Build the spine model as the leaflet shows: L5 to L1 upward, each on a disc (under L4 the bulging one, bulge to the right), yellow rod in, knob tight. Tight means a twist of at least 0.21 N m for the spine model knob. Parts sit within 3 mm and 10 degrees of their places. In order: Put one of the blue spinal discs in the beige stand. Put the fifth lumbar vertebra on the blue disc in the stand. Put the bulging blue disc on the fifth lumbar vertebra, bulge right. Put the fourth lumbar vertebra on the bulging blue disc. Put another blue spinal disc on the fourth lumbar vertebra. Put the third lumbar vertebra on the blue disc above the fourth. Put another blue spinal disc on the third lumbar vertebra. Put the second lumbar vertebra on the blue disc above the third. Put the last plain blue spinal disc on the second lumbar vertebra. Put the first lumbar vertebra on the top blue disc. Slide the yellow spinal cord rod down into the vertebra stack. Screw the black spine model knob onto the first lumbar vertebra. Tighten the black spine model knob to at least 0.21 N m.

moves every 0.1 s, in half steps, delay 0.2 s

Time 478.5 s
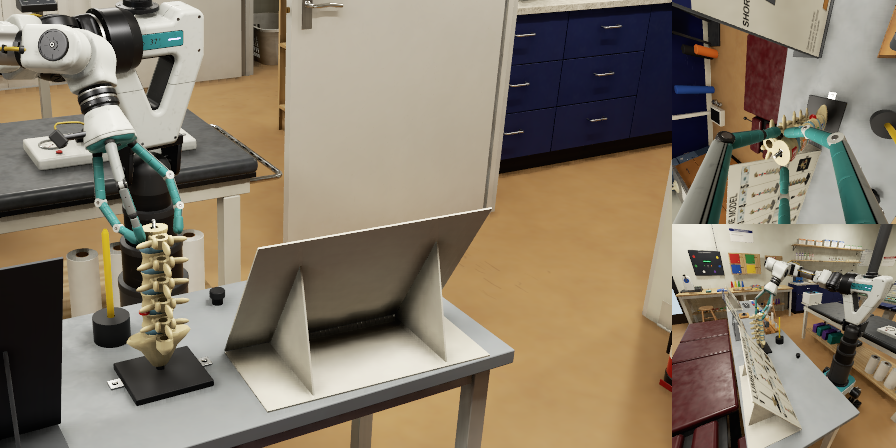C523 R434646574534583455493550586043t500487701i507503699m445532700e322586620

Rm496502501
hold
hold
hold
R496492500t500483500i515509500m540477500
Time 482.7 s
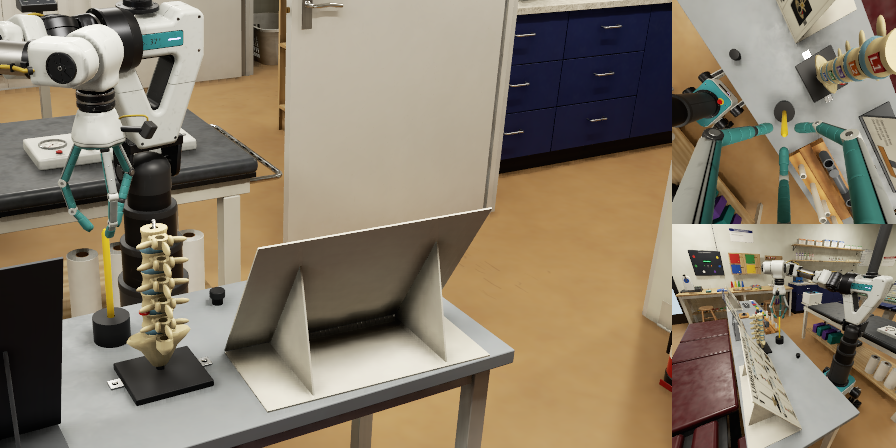C523 R413656604500600500449500414038t500474700i522513699m479512699e325585617

R501506504
hold
hold
hold
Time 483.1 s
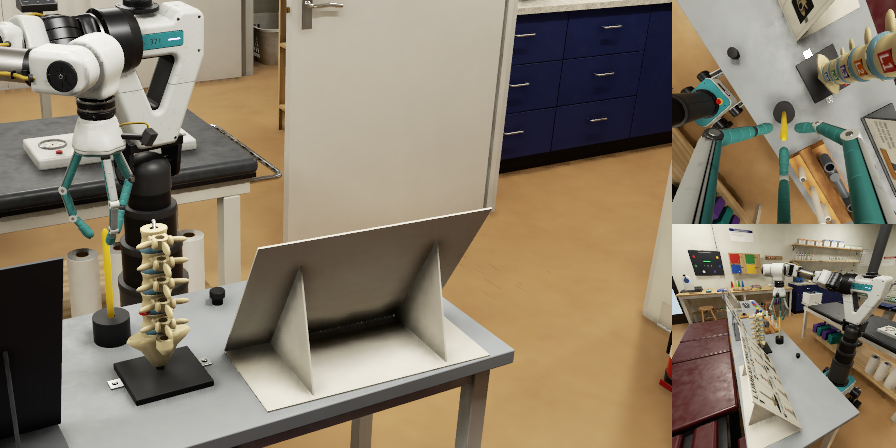C523 R413659604500600500449500414038t500474700i522513699m479512699e325586617

hold
Rt500506500i495497500m504498501
Rt500512500i490495500m509495501
Rt500513500i490494500m510494500
Rt500511500i490494500m510494500
Rt500505498i494496498m507496497
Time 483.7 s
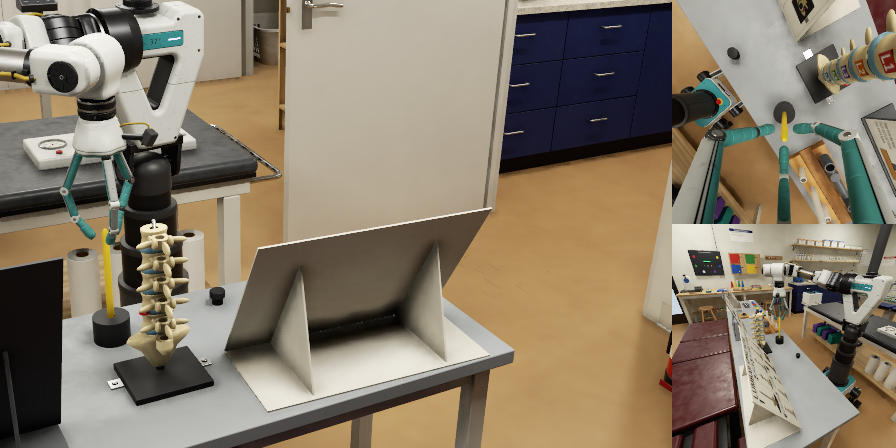C523 R413659604500600500449500414028t500480700i518510699m482510700e326586617

Rt500502500i499499500m502499500
Rt500505498i495498498m505497498
Rt500511497i488494496m512493496
Rt500516494i480489491m520489491
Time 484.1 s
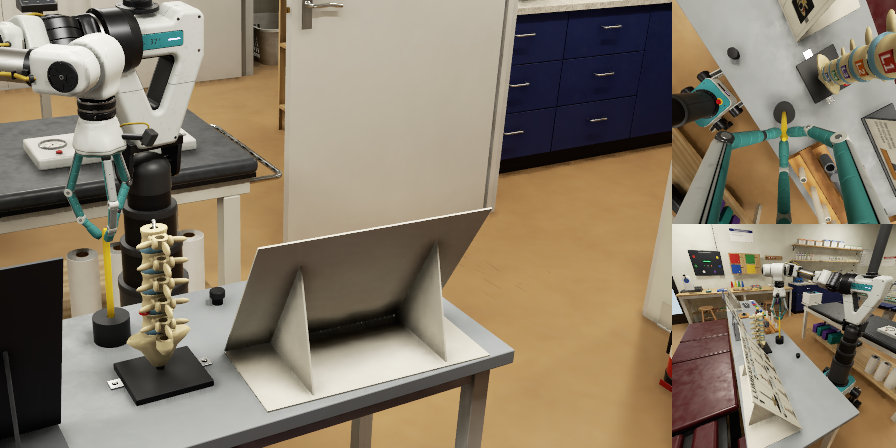C523 R413659604500600500449500414010t500489699i510506699m490506699e326586617

Rt500516494i479487491m521488491
R499490503m521488490
R499476503i479488491
R499454503
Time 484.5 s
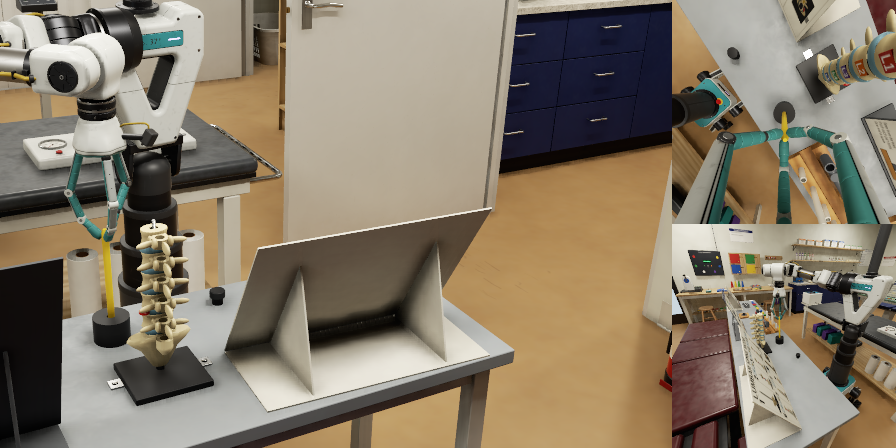C523 R413659604500600500449500414007t500492699i509505699m491505699e326586617

R501432504i480489491m520489491
R503408501
R501388497e507464506
R503372486
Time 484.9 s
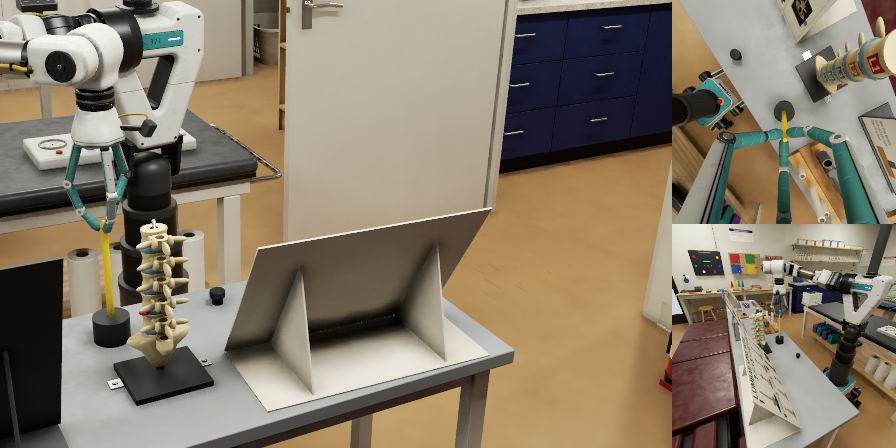C523 R413652604500600500449500414006t500492699i509505699m491505699e326584617

R505368468
R510368449
R517372435
R525374426e557444493
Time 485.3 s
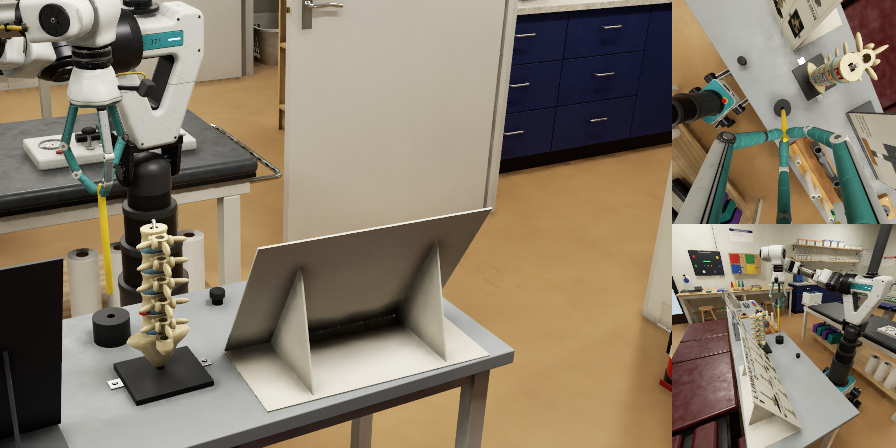C523 R414633601500600500449500414006t500492699i509505699m491505699e329577618

R530376424e564440494
R534374422e574434497
R537376425t500514495m521490491e582428502
R540376426e591422507
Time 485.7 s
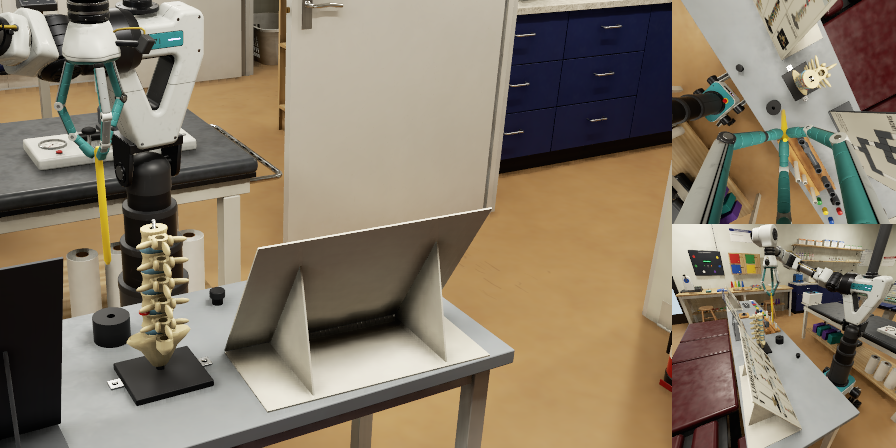C523 R417616591500600501449501414006t500492699i509505699m491505699e336570617

R546376430496502501500e603424511
R554386440e611434510
R562402456e613450509
R570434477e602466507
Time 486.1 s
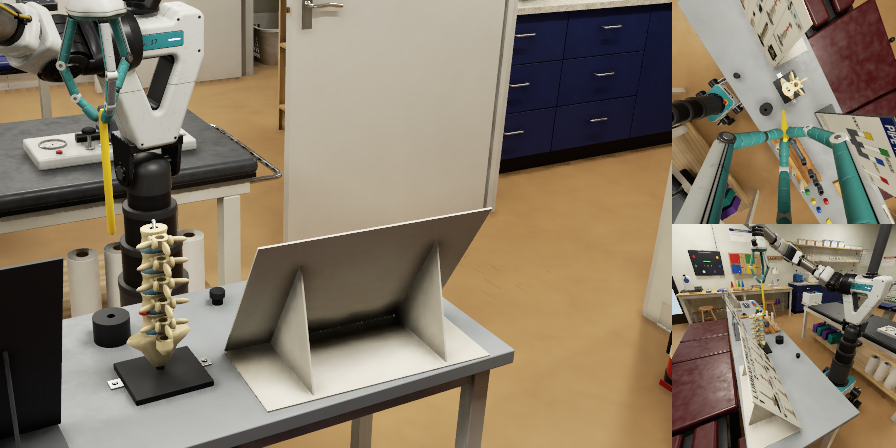C523 R423597578500600501449501414006t500492699i509505699m491505699e350558617

R577470498t500513495i480490491m520490491e583482504
R574500503
R565520500
R547524494
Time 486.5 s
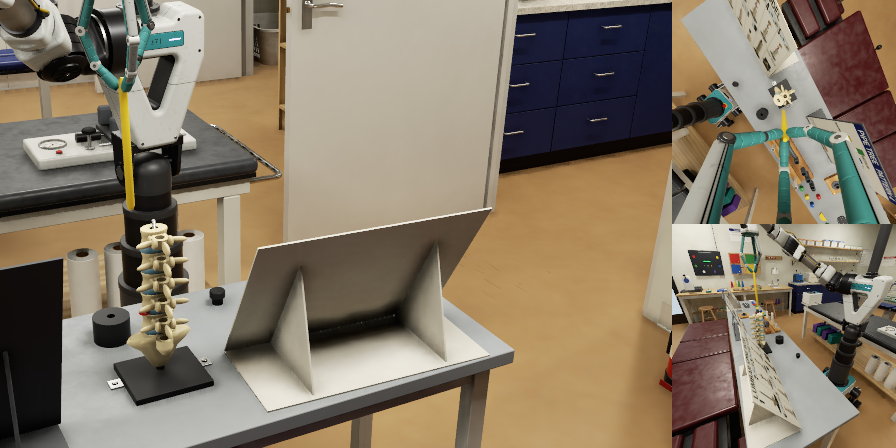C523 R433585572499600500448500414006t500492699i509505699m491505699e367551619

Ri479489490m521489490
R512506497499500498500
hold
hold
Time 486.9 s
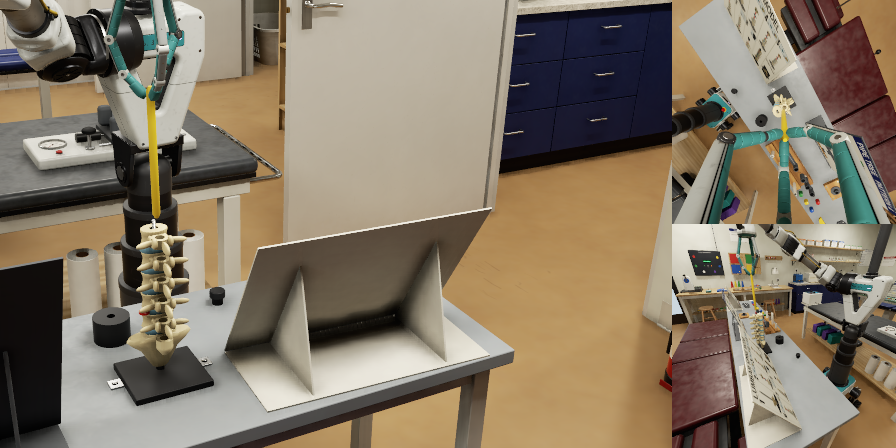C523 R441589572499600500448499414006t500492699i509505699m491505699e374551618

hold
hold
R500502506498500501500
R501508508
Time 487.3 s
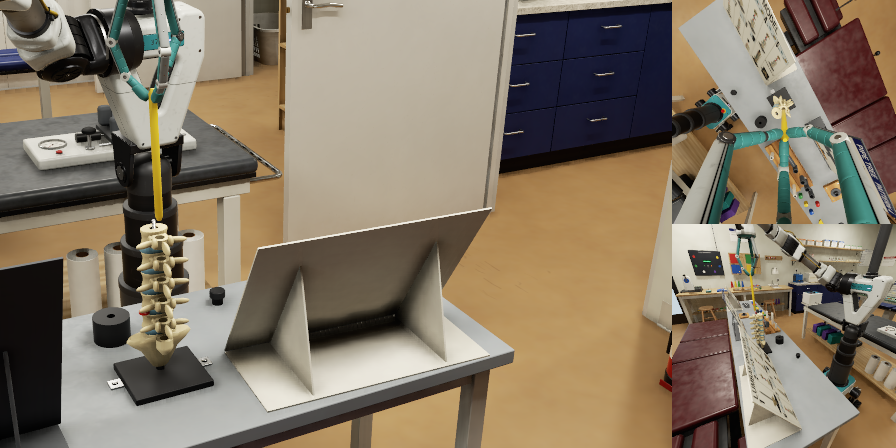C523 R442589571500600500448500414006t500492699i509505699m491505699e374552618

R503516507
R502520506498500501500
R502524506
R501524504i478490490m522490490
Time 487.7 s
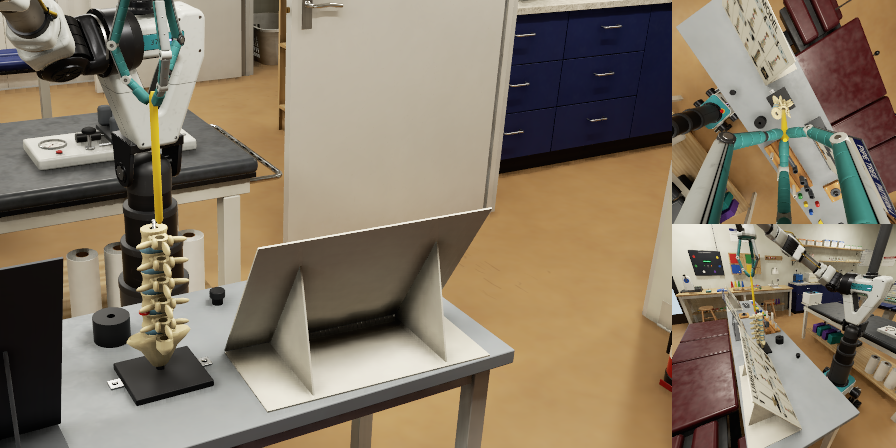C523 R442591571500600499448499414006t500492699i509505699m491505699e373552618

R500524504
R500522504
R500522504
R501522504
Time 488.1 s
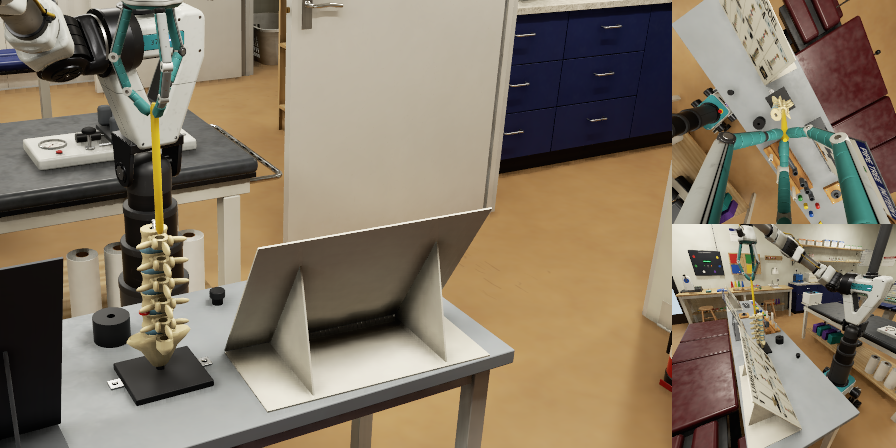C523 R442595571499600498448498414006t500492699i509505699m491505699e372554617

R501524504
R501532504
R500548504
R500568504
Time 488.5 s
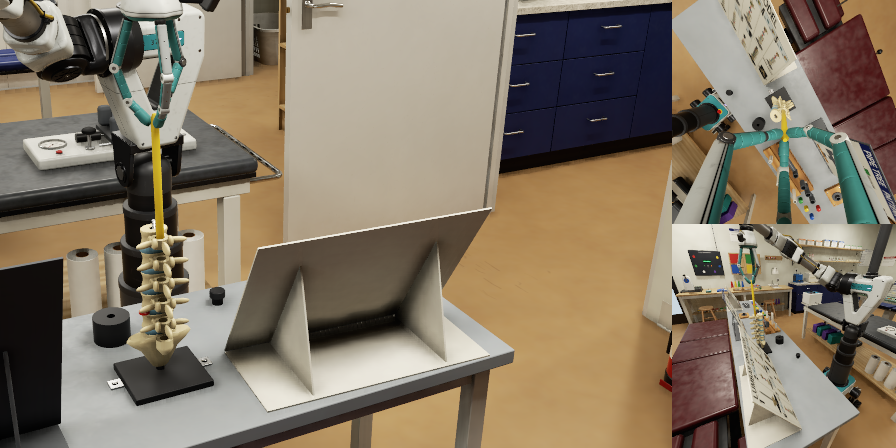C523 R442599571499600498448498414006t500492699i509505699m491505699e370555616

R500582504
R500588504e476534484
R499590503
R500590504
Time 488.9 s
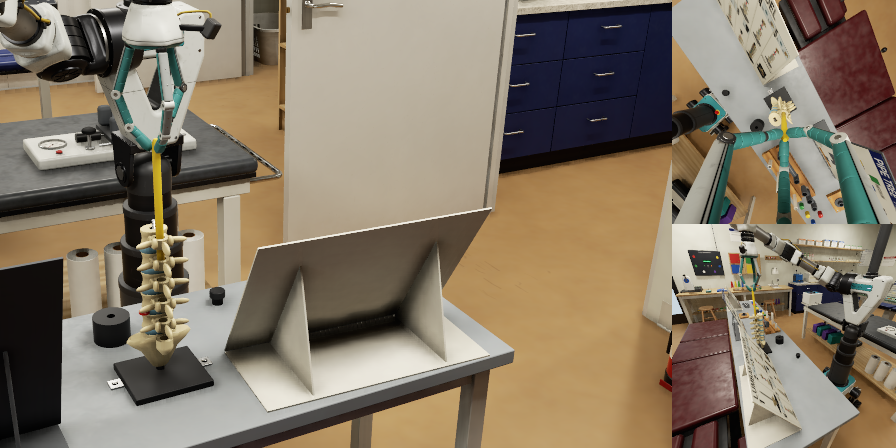C523 R442610571499600498449498414006t500492699i509505699m491505699e367559614

R500590504
R501592504
R501590504
R500588504
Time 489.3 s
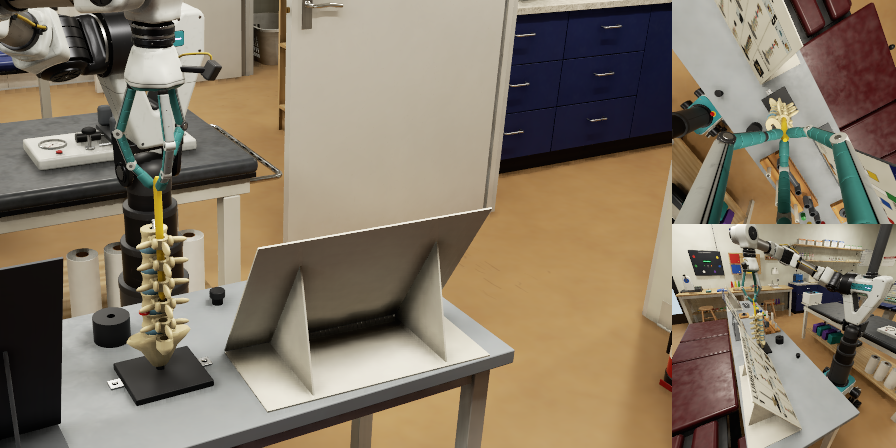C523 R442624571499600499448498414006t500492699i509505699m491505699e364565612

R500572504
R499554503
R499536503
R501522504
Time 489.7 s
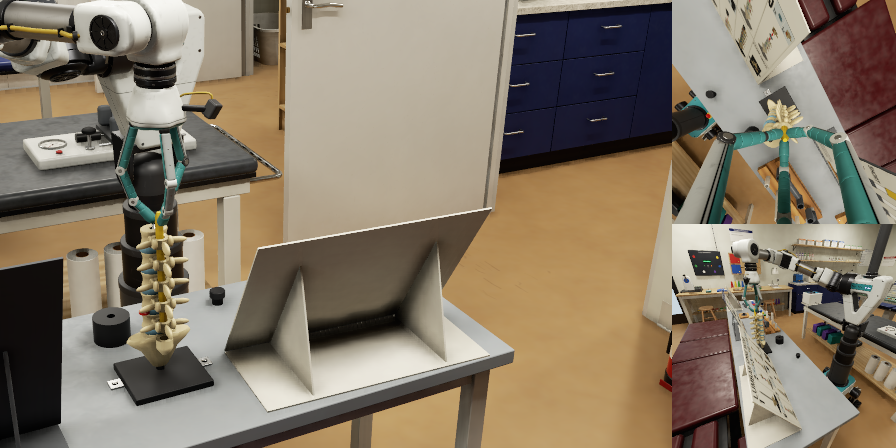C523 R442638572499600499448498414006t500492699i509505699m491505699e362571610

R501512504e502500499
Rm522491491e502500499
hold
hold
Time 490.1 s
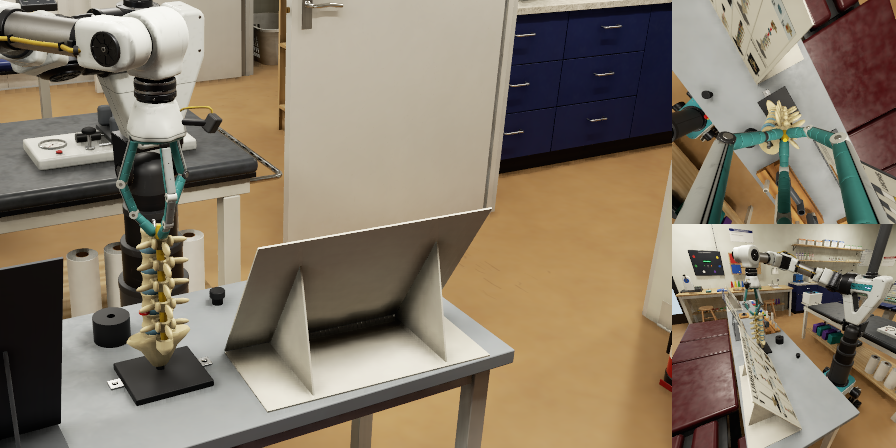C523 R442642571499600499448498414006t500492699i509505699m491505699e361573609

hold
Rt500506498i488495496m512495496
R500494504t500499500i500500501m501500500
R500492504i501500500m499500500
R500488504t500499500i501501500m499501500
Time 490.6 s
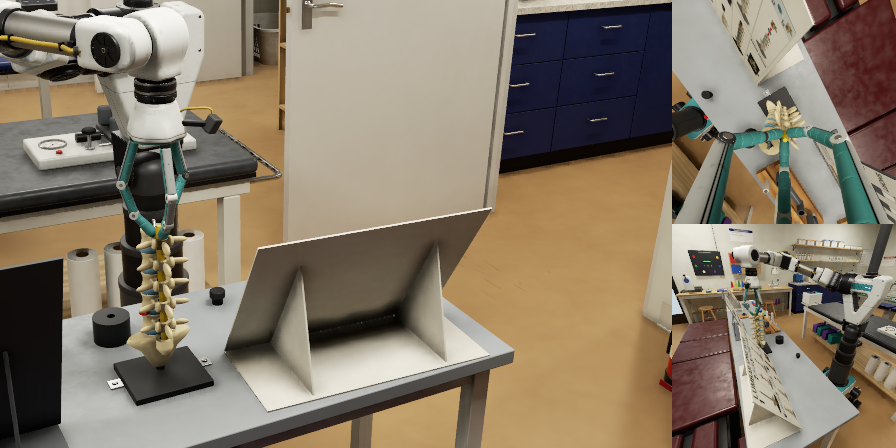C523 R442642571499600499449498414007t500492699i509506699m491506699e361572609

R501480504t500498500i501501499m498501500
R501470504i502501499
R503458514500496500500t500491500i507504499m493504499
R505454528501494502500t500485500i512506500m489506499
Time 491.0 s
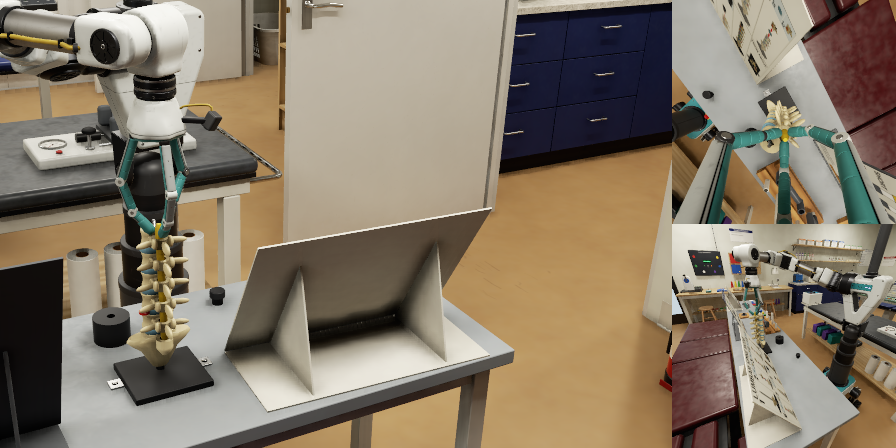C523 R442640571499600499448498414012t500489699i511507699m489507700e361572609

R511462560500488500500t500483501i514508501m486508500
R516480590501482502500t500488501
R521510614500476500500
R521536625501470502500t500498500e487504501
